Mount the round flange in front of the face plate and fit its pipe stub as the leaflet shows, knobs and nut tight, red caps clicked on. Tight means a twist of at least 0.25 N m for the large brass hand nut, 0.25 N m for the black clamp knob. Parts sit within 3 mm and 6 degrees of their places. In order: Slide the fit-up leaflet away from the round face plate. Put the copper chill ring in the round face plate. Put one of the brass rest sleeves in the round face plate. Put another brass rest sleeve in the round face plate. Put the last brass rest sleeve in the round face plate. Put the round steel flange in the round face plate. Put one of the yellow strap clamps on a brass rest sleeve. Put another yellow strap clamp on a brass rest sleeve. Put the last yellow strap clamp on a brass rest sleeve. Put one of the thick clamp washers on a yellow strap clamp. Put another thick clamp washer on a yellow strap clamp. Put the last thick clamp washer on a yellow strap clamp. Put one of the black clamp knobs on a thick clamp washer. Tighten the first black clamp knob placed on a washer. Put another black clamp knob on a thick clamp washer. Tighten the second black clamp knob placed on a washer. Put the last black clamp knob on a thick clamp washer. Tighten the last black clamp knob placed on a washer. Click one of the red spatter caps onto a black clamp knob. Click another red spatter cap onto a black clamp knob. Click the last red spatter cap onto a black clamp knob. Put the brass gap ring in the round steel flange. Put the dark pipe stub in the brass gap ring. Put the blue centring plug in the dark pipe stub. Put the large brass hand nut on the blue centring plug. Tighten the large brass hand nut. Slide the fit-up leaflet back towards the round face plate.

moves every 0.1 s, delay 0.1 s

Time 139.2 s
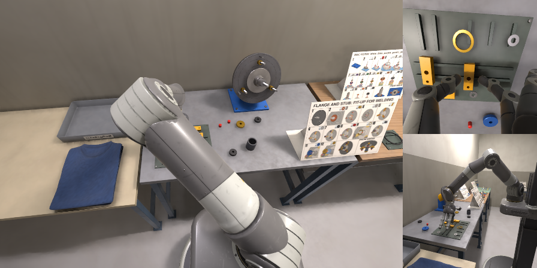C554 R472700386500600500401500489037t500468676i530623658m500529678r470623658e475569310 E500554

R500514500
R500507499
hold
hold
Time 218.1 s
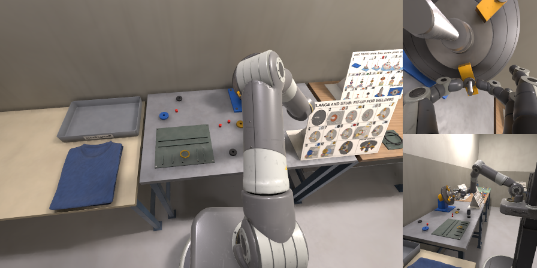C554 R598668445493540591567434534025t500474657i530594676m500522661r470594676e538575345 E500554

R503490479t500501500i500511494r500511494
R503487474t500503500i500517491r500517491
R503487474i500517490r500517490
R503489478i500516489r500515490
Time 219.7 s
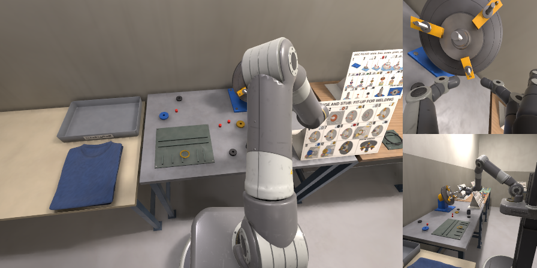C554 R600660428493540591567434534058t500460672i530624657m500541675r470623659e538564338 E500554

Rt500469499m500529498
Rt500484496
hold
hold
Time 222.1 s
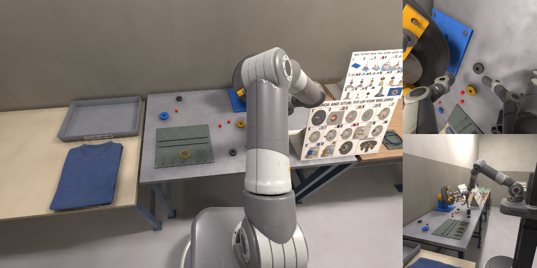C554 R588687420468585543530552420056t500458676i530625657m500537678r470622660e540576346 E500554

R498513502477525514500t500502500i500499500m500498500r500503497
R498513505477525512500t500506499i500497502m500495499r500501499e500532514
R497512507478523509500t500501500i500501499m500501500r500503497
R496512509481520507500t500502500i500501500m500503500r500505496
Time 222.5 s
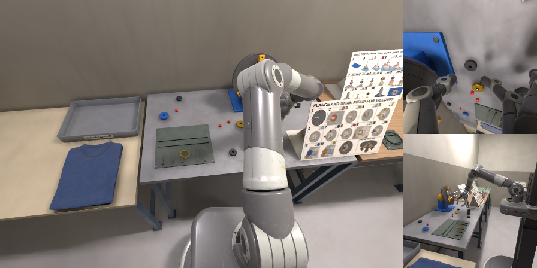C554 R588692420464589527492526404051t500459676i530623658m500534677r470621661e540586351 E500554

R497512509486516505500m500504501
R497512508490511503500i500501500
R497510505495505502500r500501499
R497508502
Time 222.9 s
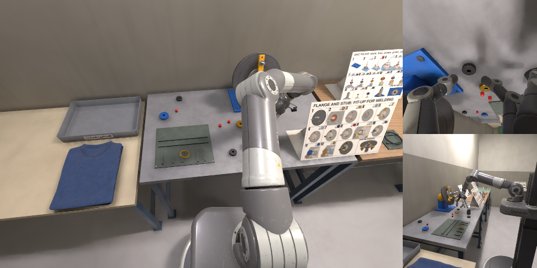C554 R586698424462591514466500406052t500461676i530625657m500536678r470625657e543599355 E500554

R499505500
hold
hold
hold
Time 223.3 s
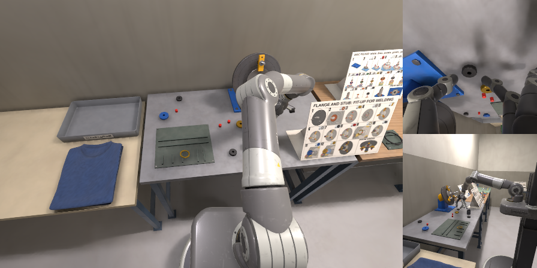C554 R585700424461591514466500406052t500461676i530624658m500536678r470625657e543599355 E500554

R500500500
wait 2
R499508500
R497515499
R497515500
R497510500
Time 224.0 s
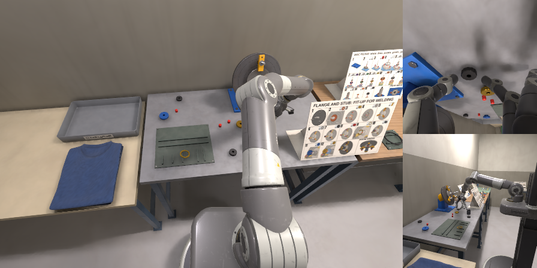C554 R584704424461591514466500406052t500461676i530624658m500536678r470625657e543602355 E500554

R499506500
R499502500500501500500
R500500500
hold
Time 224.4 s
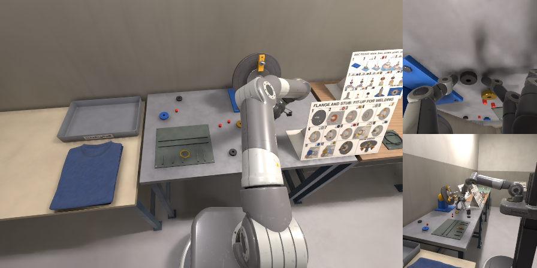C554 R584706424461591514465500406052t500461676i530624658m500536678r470625657e542602355 E500554

hold
hold
Rt500504500m500495500
hold
Rt500504500m500495500
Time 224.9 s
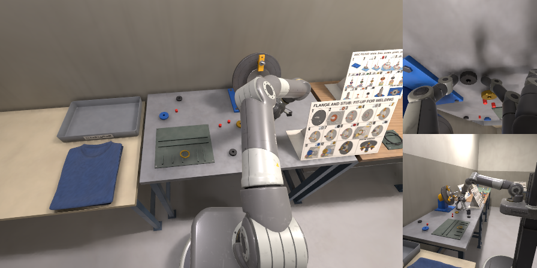C554 R584706424461591514465500406046t500464676i530624658m500533678r470625657e542603356 E500554

Rt500504500m500495500
Rt500504500m500495500
Rt500504500m500495500
Rt500504500m500495500
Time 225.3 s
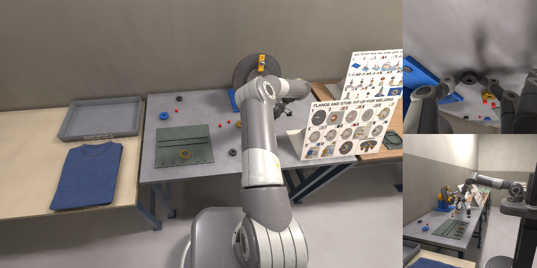C554 R584706424461591514465500406037t500468676i530624658m500528678r470625657e542603356 E500554

Rt500502500m500496499r500499501
Rt500506498i500498502m500489496r500495504
Rt500510497i500493505m500483494r500493506
Rt500511497i500490508m500483494r500493506
Rt500512497m500483495r500492506
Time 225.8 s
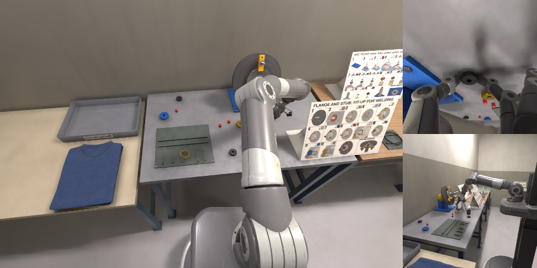C554 R584706424461591514465500406034t500469675i530617663m500526678r470619662e542603355 E500554

Ri500492506r500492506
Ri500492505r500492506
Rt500511497i500492505m500482494r500492505
R500495500i500492505r500493505
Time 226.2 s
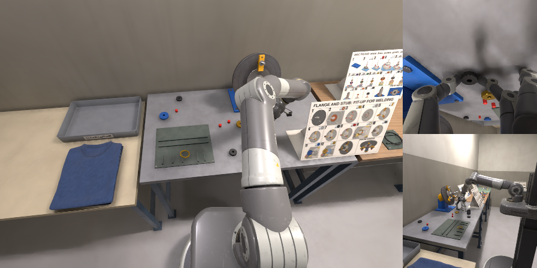C554 R584706424461591514465500406034t500469675i530608669m500527678r470610668e542603356 E500554

R500486500i500492505
R497477496502497500500r500496502
R493471491507494500500r500502499
R488466486513489499500i500499500r500502498e481460487
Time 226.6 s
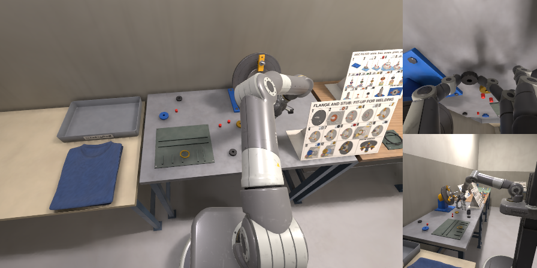C554 R583697422461590517470505405034t500469675i530600674m500527678r470604673e540594353 E500554

R483464482519484498500r500499500
R480465482524480497500i500499500r500498501
R480467485526479495500i500497501r500495502
R481470491527479493500
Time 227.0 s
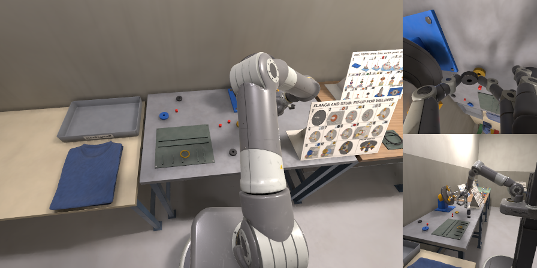C554 R574682415458583537497539408034t500469675i530598675m500527678r470603673e534572343 E500554

R481473496527479492500i500496501r500496502
R483474501527480490500r500494502e502472479
R485473506528482488500e501477481
R485474510527484488500e502482484
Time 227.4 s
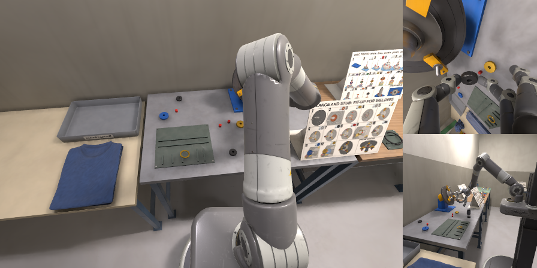C554 R566669416456569557531571437034t500469675i530594676m500527678r470595676e534558333 E500554

R487476513523486488500
R490481515518490489500
R492487515513493492500
R494495513508496496500
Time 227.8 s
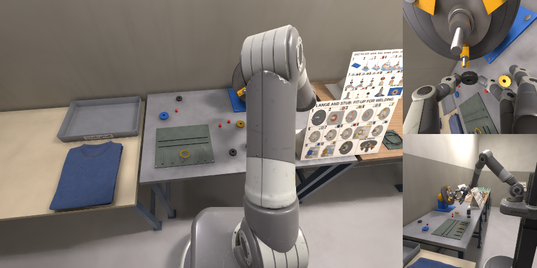C554 R562661423456559568552579466034t500469675i530594676m500527678r470594676e534554330 E500554

R497500511
R499502507501500500500
R500502503
hold
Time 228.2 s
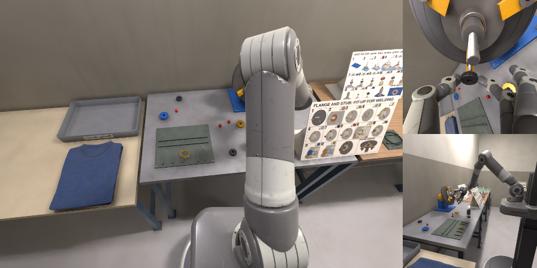C554 R561661426456557569553579469034t500469675i530594676m500527678r470594676e534556331 E500554

hold
hold
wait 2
R501500502498500499500
R501500503
